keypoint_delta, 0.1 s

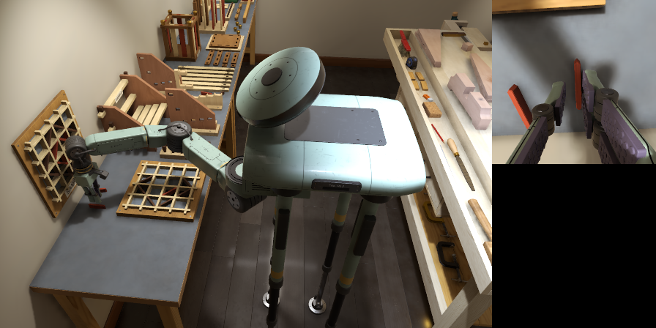R -601 1065 977, 1 100 -1, -17 -1 -99, 17. Base. Camera 1133, -1 68 74, 100 1 0

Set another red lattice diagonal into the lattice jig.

R489508495496500502500500502 B500500500
